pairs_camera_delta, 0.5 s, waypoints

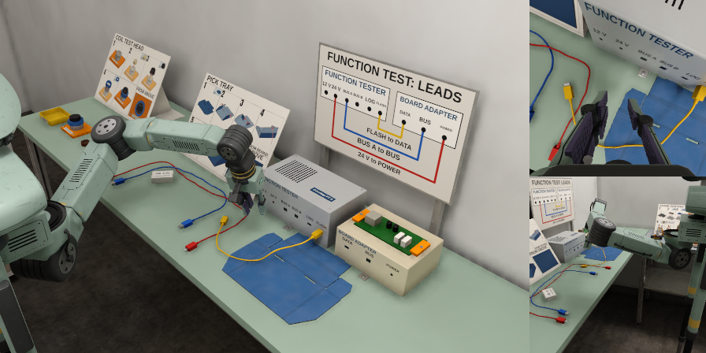R -27 83 1380, 18 66 73, 91 16 -37, 31. Base. Camera 909, 0 -85 -53

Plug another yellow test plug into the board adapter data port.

position x=-92 y=+11 z=+54 rotation rx=+4.0 ry=-12.5 rz=-5.5 | base forward=+0 left=+0 turn_left=+0.0
